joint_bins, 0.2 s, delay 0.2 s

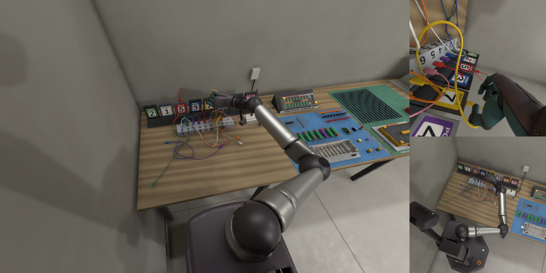R joints 65 104 98 85 -46 36 -130, 701 -45 176, 91 19 -38, -15 98 14, 14, tips 18 26 106, 17 66 108, 7 43 74, -10 40 66, -21 39 59. Torso joints 681. Base. Camera 15 137 760, 60 -12 -79, -19 -98 0

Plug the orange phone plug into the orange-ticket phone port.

121 119 127 109 135 162 126 35 128 128 128 128 128 128 128 128 128 128 128 128 128 128 128 128 128 128 128
